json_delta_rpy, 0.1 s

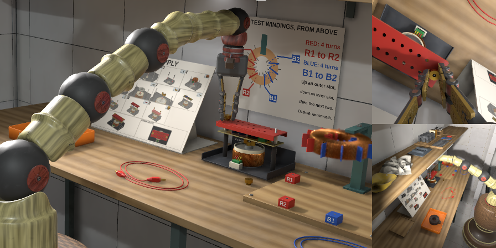R 838 53 146, -1 0 -100, -54 84 0, 19. Base. Camera -681 -995 585, 76 60 -25, 63 -77 6

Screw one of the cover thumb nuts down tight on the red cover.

{"arm": {"rotation": {"roll": -0.1, "pitch": -0.1, "yaw": -12.0}, "grip": 0.07}}
